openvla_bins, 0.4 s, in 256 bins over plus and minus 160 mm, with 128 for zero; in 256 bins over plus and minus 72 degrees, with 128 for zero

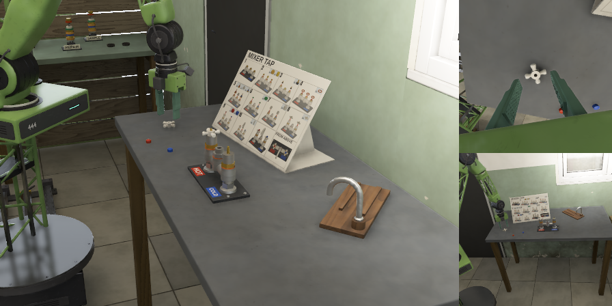R -187 -115 1712, 0 92 40, 79 24 -56, 55. Base. Camera 616, 0 -92 -40

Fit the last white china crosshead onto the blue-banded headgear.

128 146 136 128 127 128 134 128 128 128
